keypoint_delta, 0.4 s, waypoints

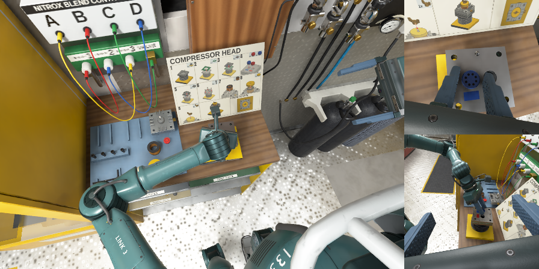R 349 412 291, -95 29 -13, -22 -31 92, 110. L 61 679 325, 11 81 57, 98 -1 -18, 33. Base. Camera 807, 0 91 42, 100 0 0

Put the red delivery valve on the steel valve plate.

L494486500504500499495500501 B500500500
